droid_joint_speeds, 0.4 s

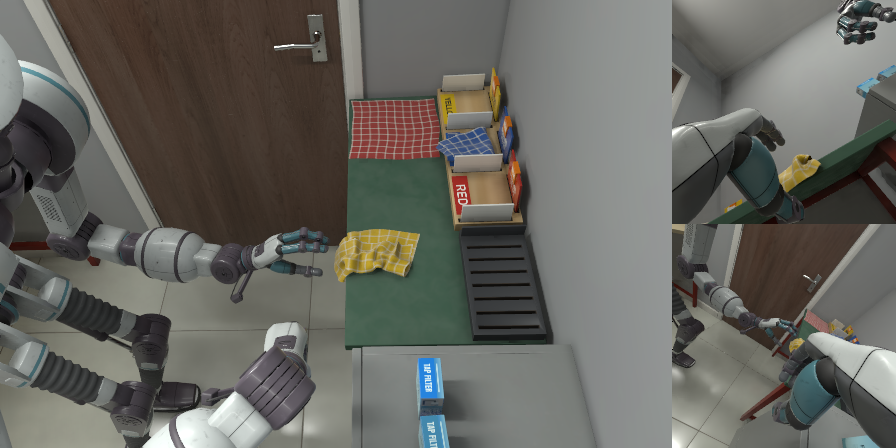R joints 78 59 -40 112 103 -83 -45, 613 -240 191, 1 0 -100, 0 100 0, 36, tips 21 30 153, 30 86 154, 6 86 155. L joints 9 6 -10 111 19 25 -19, 621 137 1, 98 -6 -21, -21 2 -98, 96, tips 21 1 153, 30 -116 154, 6 -116 154. Torso joints 425. Base. Camera 781 -649 1125, -8 62 -78, 100 3 -8

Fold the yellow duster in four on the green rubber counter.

[0.00, 0.00, 0.00, 0.00, 0.00, 0.00, 0.00, 0.70, 0.000, 0.000, 0.000, 0.000, 0.000, 0.000, 0.000, 0.000, 0.000, 0.13, -0.01, 0.01, -0.12, 0.00, 0.00, 0.01, 0.19, 0.000, 0.000, 0.000, 0.000, 0.000, 0.000, 0.000, 0.000, 0.000, 0.000, 0.000, 0.000, 0.000]
